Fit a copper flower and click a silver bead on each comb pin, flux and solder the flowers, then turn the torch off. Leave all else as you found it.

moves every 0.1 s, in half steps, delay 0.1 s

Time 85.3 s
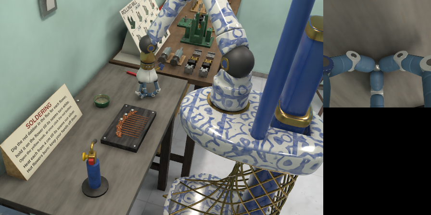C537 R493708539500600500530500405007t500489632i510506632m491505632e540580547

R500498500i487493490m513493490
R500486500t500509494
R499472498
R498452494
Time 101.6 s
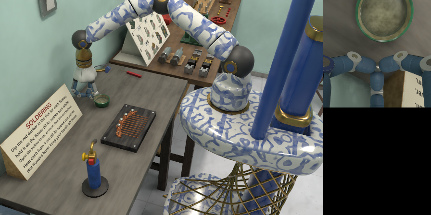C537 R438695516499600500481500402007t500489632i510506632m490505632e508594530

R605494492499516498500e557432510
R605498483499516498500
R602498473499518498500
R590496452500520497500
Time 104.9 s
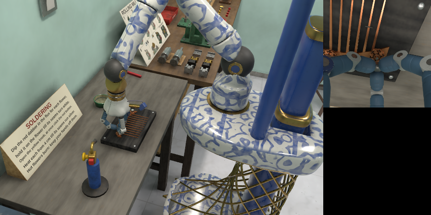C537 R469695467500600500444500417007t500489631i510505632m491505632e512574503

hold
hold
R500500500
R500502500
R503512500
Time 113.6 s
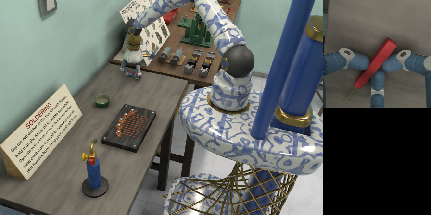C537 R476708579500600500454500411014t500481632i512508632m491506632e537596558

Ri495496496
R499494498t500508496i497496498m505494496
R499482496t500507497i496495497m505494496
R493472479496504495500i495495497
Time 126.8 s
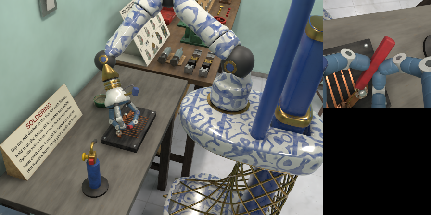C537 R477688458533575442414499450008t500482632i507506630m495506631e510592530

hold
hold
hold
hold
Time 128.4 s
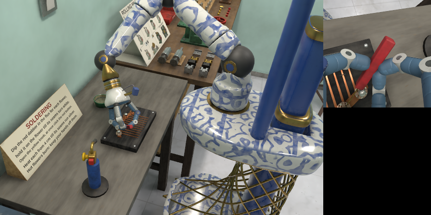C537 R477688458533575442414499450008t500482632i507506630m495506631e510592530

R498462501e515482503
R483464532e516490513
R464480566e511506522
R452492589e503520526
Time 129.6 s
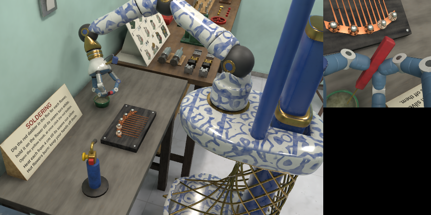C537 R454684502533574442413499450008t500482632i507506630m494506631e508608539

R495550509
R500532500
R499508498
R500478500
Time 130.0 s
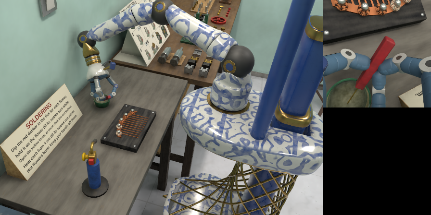C537 R453692505533574442414500450008t500482632i507506630m494506631e506612539

R503454495
R518446475
R536452449
R551472427e530444501
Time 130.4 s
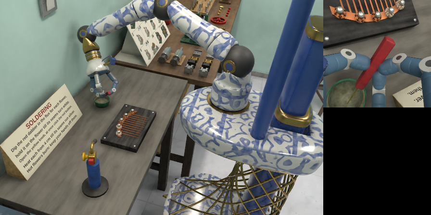C537 R454685503533575442413499450008t500482632i507506630m494506631e508606539

R559488415e527452498
R564496408e523456494
R564498408
R564498411
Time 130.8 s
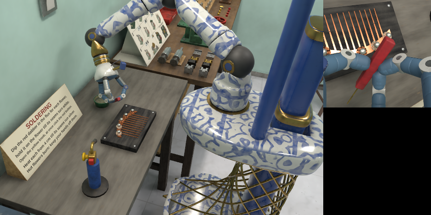C537 R468681483533575443414500450008t500482632i507506630m494506631e515592537

R559500415
R541516440
R523532468
R508534488
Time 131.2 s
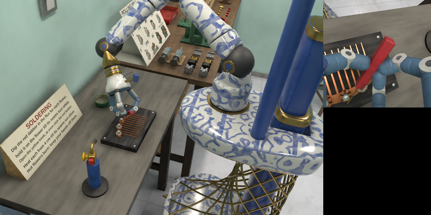C537 R478684468533575443414500450008t500482632i507506630m494506631e515589535

R502526496
R500514500
hold
hold
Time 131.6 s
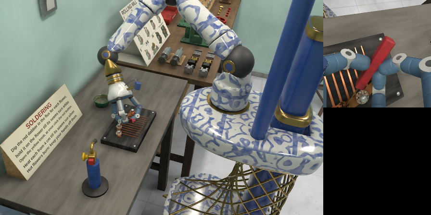C537 R479688467533575442414500450008t500482632i507506630m495506631e513592535

hold
hold
hold
hold
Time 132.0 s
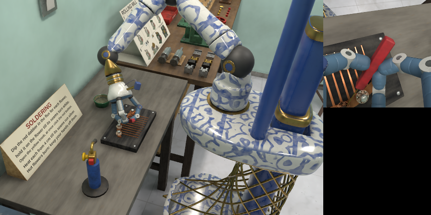C537 R479688467533575442414500450008t500482632i507506630m495506631e513592535

hold
hold
hold
hold
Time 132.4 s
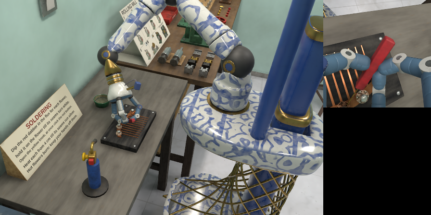C537 R479688467533575442414500450008t500482632i507506630m495506631e513592535

hold
hold
hold
hold
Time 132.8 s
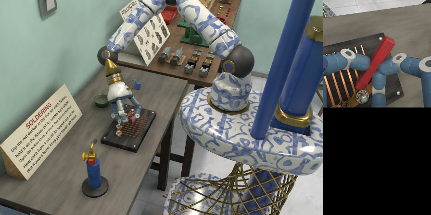C537 R479688467533575442414500450008t500482632i507506630m495506631e513592535

hold
hold
hold
hold
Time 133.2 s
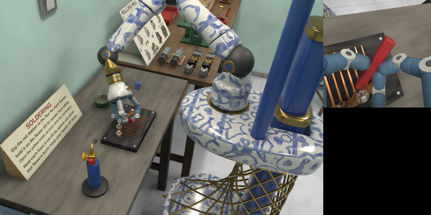C537 R479688467533575442414500450008t500482632i507506630m495506631e513592535

hold
hold
hold
hold
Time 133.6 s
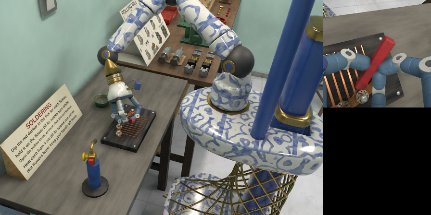C537 R479688467533575442414500450008t500482632i507506630m495506631e513592535

hold
hold
hold
hold
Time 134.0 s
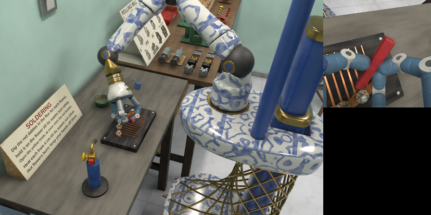C537 R479688467533575442414500450008t500482632i507506630m495506631e513592535

hold
hold
hold
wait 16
R502478499
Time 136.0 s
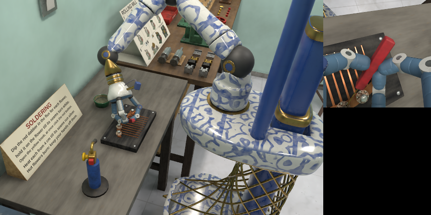C537 R479688467533575442414500450008t500482632i507506630m495506631e513592535

R498460501
R479466531
R456480562
R442492584
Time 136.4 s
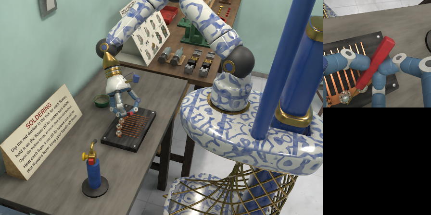C537 R474682473533575442413499450008t500482632i507506630m494506631e515590536

R437500591
R436504592
R436504592
R439508589
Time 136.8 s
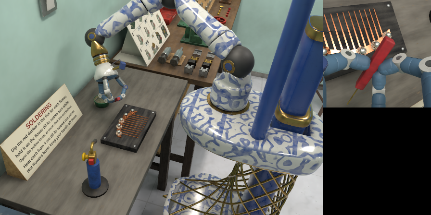C537 R461681493533574442413499450008t500482632i507506630m494506631e512598539

R444518580
R464542551
R485560520
R497550503
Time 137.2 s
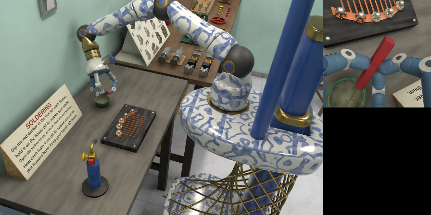C537 R453689505534574442414500450008t500482632i507506630m494506631e506610539

R500526500e498518507
R500496500
R503472497
R511450488
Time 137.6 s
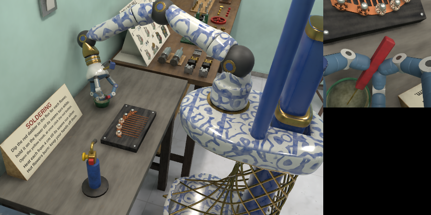C537 R453690505533575442414500450008t500482632i507506630m494506631e507611539

R525438477
R549456452
R568482431
R577496421
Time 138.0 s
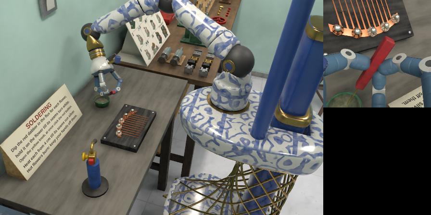C537 R462681495533575442413499450008t500482632i507506630m494506631e513598540

R580496421
R580496421
R574500426
R552518447
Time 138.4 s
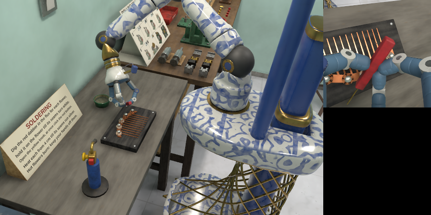C537 R478681479533575443414500450008t500482632i507506630m494506631e519587538

R531534472
R512534490
R503524497e492520509
R500512500
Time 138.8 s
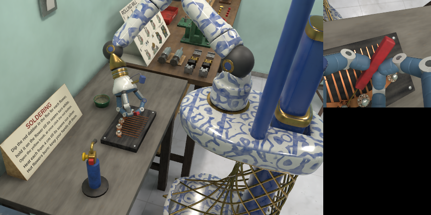C537 R482688475533575442414500450008t500482632i507506630m494506631e518590539

hold
hold
R500500500
hold
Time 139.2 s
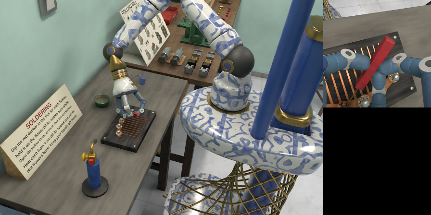C537 R482688475533575442414500450008t500482632i507506630m495506631e518590539

hold
R500500500
hold
hold
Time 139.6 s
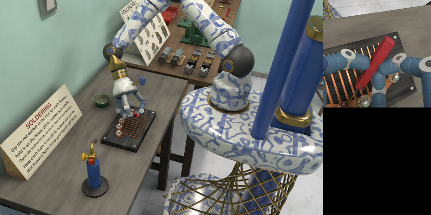C537 R482688475533575442414500450008t500482632i507506630m495506631e518590539

hold
hold
hold
hold
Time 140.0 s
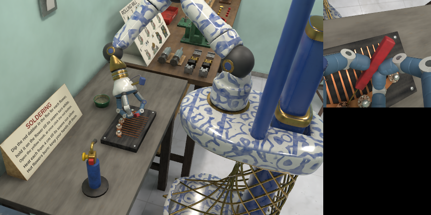C537 R482688475533575442414500450008t500482632i507506630m495506631e518590539

hold
hold
hold
hold
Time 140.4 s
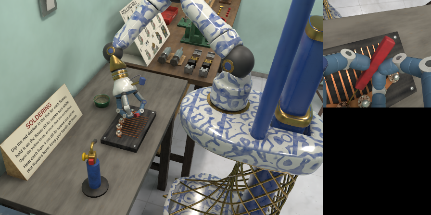C537 R482688475533575442414500450008t500482632i507506630m495506631e518590539

hold
hold
hold
hold
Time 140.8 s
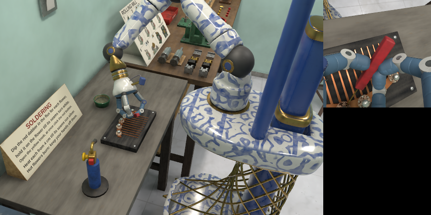C537 R482688475533575442414500450008t500482632i507506630m495506631e518590539

hold
hold
hold
hold
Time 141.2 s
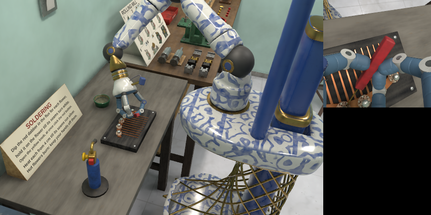C537 R482688475533575442414500450008t500482632i507506630m495506631e518590539

hold
hold
R502480496
R499462498
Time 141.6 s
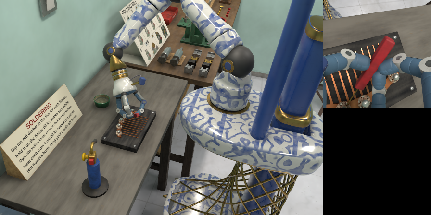C537 R482687475533575442414500450008t500482632i507506630m494506631e518589539

R475464523
R445478553
R428492573
R425500575
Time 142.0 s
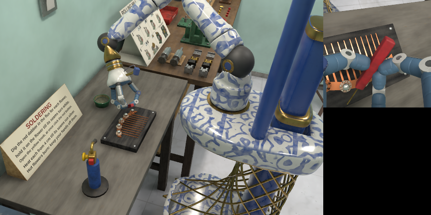C537 R473681484533574442414500450008t500482632i507506630m494506631e518591539

R423502576
R423506576
R429516571
R442530558
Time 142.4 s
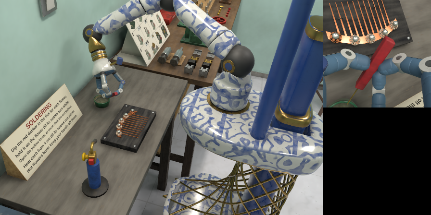C537 R457682500533574442414500450008t500482632i507506630m494506631e510602539

R464546535
R487554513
R498542501
R500520500
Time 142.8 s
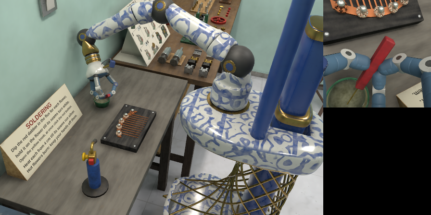C537 R453692505533574442414500450008t500482632i507506630m494506631e506612539

R502490499
R503466497
R518446490e522458508
R536442478e536442512
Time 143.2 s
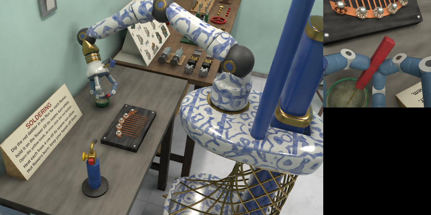C537 R454686504533575442413500450008t500482632i507506630m494506631e508607539

R562460462e544434513
R582484445e550434513
R592496442
R594496441
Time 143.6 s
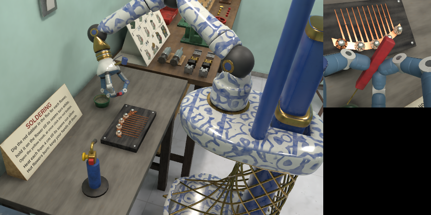C537 R470681493533575443413499450008t500482632i507506630m494506631e518593542

R592498442
R585500446
R560518463
R533534478
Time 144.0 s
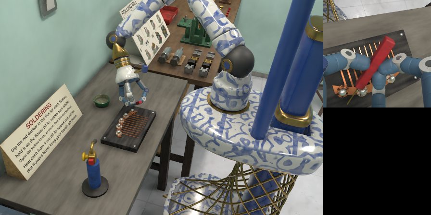C537 R486682483533575443413500450008t500482632i507506630m494506631e524585541

R512534493
R503524500
R501512502
R500504500
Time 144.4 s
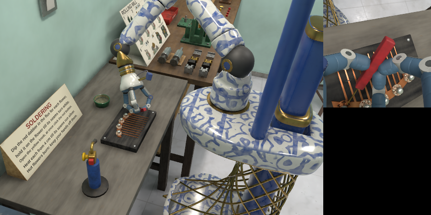C537 R488688482533575442413500450008t500482632i507506630m494506631e523588542

hold
hold
R500500500
hold
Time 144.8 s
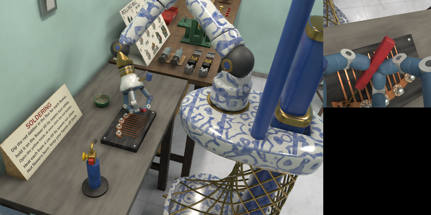C537 R488688482533575442414500450008t500482632i507506630m494506631e523588542

hold
hold
hold
hold
